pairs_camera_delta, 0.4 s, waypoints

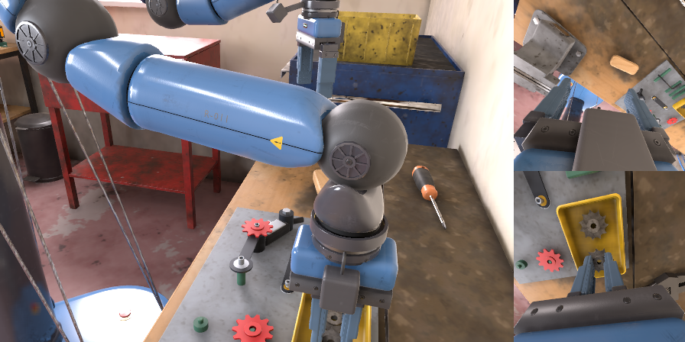R 81 178 443, -2 90 44, 97 13 -21, 20. L 110 -168 791, -2 89 45, 25 44 -86, 94. Base. Camera 1202, 2 -90 -45

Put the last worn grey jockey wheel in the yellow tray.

R: position x=+0 y=+17 z=+9 rotation rx=-0.1 ry=+0.1 rz=-0.2 grip=+10 | L: position x=+0 y=+0 z=+0
